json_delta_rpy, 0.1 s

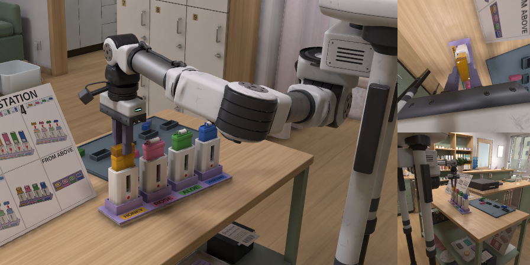R 634 206 172, 0 0 -100, 93 -37 0, 22. Base. Camera 18 1185 702, 37 -84 -39, -91 -42 5

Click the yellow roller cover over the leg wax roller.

{"arm": {"position": {"x": 0.0, "y": 0.0, "z": -0.5}, "grip": 0.00}}
